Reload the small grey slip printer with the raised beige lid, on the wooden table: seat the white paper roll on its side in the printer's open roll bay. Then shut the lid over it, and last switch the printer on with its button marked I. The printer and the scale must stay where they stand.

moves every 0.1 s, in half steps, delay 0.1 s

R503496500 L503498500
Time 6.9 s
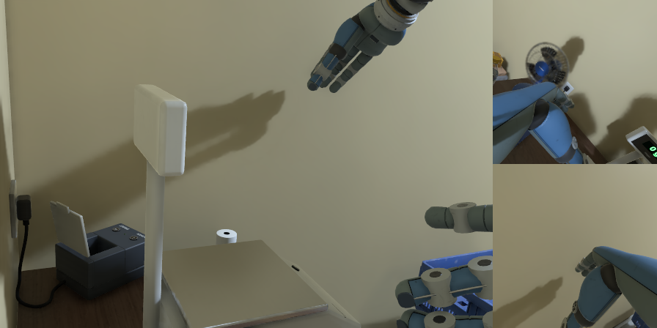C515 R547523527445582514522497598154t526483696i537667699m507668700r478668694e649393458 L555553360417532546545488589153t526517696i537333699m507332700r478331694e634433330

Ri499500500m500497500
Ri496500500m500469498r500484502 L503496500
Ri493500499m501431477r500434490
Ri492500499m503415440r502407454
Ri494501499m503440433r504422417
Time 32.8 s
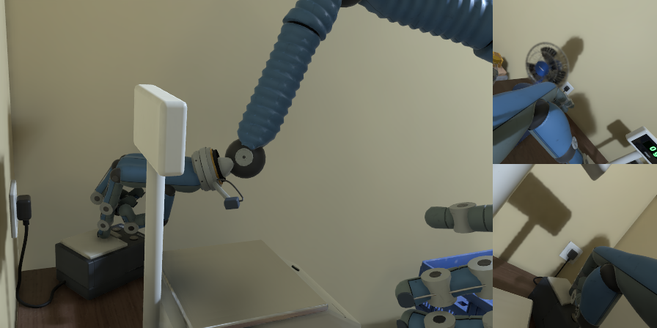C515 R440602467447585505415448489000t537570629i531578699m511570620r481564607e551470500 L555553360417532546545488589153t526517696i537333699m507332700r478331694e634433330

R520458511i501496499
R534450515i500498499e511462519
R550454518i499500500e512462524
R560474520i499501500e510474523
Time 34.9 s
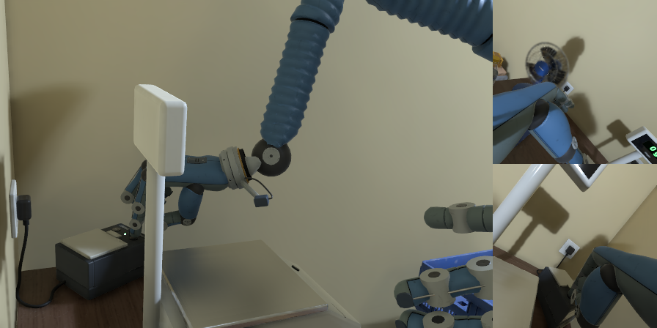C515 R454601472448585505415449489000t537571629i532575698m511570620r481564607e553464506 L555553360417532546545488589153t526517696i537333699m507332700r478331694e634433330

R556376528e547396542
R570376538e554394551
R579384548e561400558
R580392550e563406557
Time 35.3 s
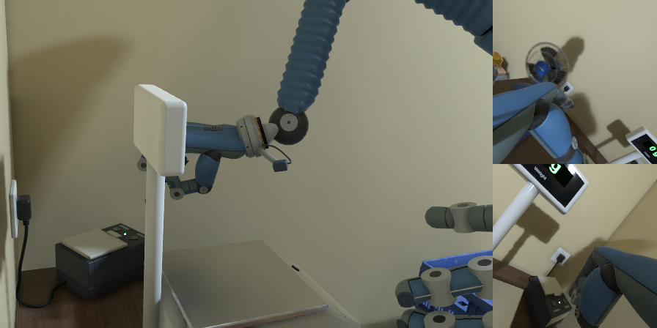C515 R462584476448585505415448489000t537571629i532575698m511570620r481564607e560449512 L555553360417532546545488588153t526517696i537333699m507332700r478331694e634433330

R573406545e560418551
R564422540e554432541
R547442530e541452526
R533458519e527468513
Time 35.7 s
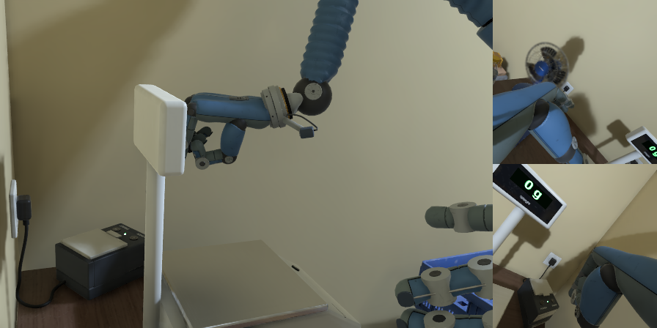C515 R473570483448585504415448489000t537571629i532575698m511570620r481564607e570434522 L555553360417532546545488588153t526517696i537333699m507332700r478331694e634433330

R520474511e513484502
Re503494497
hold
hold
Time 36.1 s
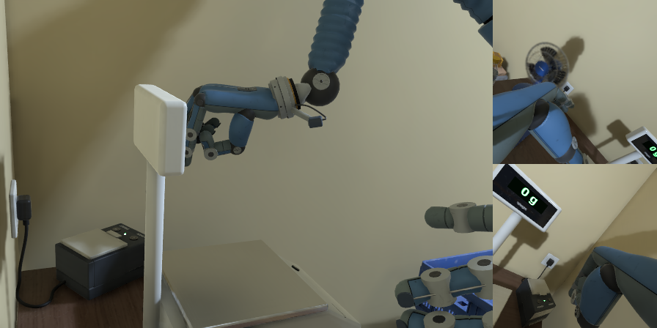C515 R476566485448585505415449489000t537571629i532575698m511570620r481564607e574430524 L555553360417532546545488589153t526517696i537333699m507332700r478331694e634433330

hold
Rt500500503i499504501m500500501
Rt499498526i497526507m499502518r500499508
Rt495472559i499559507m498515549r499504541
Rt491427563i502573502m497560572r497535575
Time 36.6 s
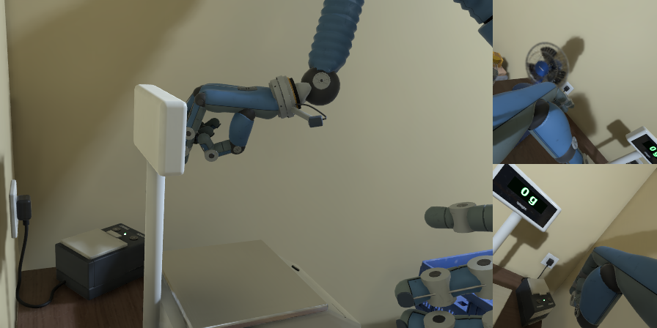C515 R476566485448585505415449489000t536570646i530592702m510570632r482563612e575429524 L555553360417532546545488589153t526517696i537333699m507332700r478331694e634433330

Rt492422539i505561495m498591557r495588574
Rt496445509m499578527r498589543
Rt498476496i505518495m500540503r500558510
Rt499490497i503507498m500513499r501523498
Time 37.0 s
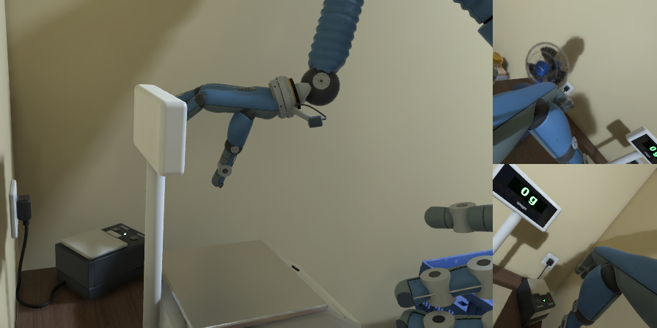C515 R476566485448585505415449489147t527489698i534662700m507661701r478650696e575429524 L555553360417532546545488589153t526517696i537333699m507332700r478331694e634433330

Rr500514498
hold
hold
hold
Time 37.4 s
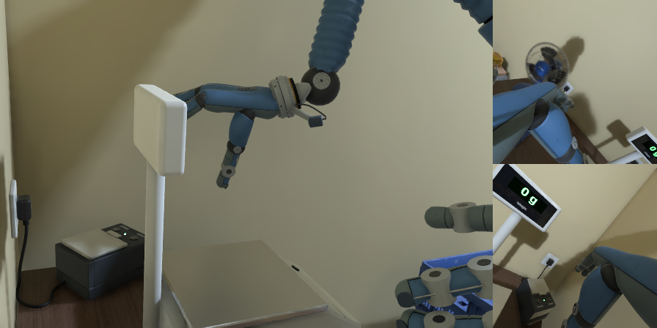C515 R476566485448585505415449489154t526482696i537667698m507668700r478668694e575429524 L555553360417532546545488589153t526517696i537333699m507332700r478331694e634433330

hold
hold
hold
hold
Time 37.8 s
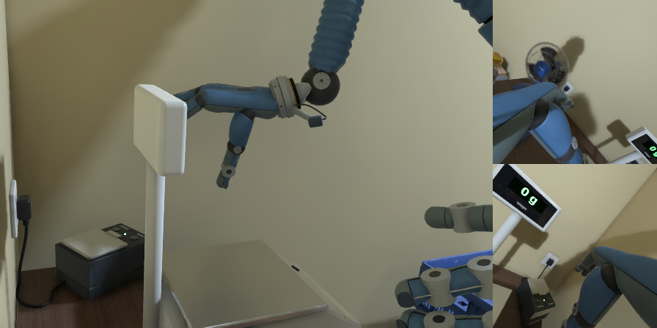C515 R476566485448585505415449489154t526482696i537667698m507668700r478669694e575429524 L555553360417532546545488589153t526517696i537333699m507332700r478331694e634433330

hold
hold
hold
hold
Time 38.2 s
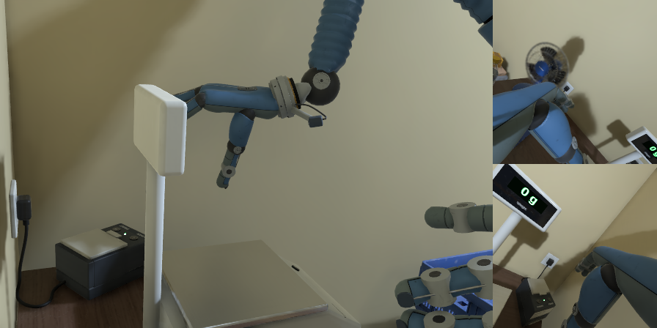C515 R476566485448585505415449489154t526482696i537667698m507668700r478669694e575429524 L555553360417532546545488589153t526517696i537333699m507332700r478331694e634433330

done
